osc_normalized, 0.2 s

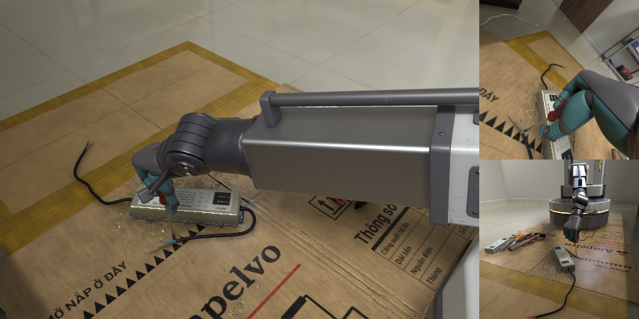R 775 195 121, 9 -4 -99, 100 0 9, 29, tips 18 -3 123, 20 40 111, 5 40 109, -9 33 99, -16 29 76. Camera 325 434 655, 51 -53 -68, -72 -69 0

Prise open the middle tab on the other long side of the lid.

[-0.002, 0.003, -0.016, 0.000, 0.000, 0.000, 0.39, 0.000, 0.000, 0.000, 0.000, 0.000, 0.000, 0.000, 0.000, 0.000, 0.000, 0.000, 0.000, 0.000, 0.000, 0.000]
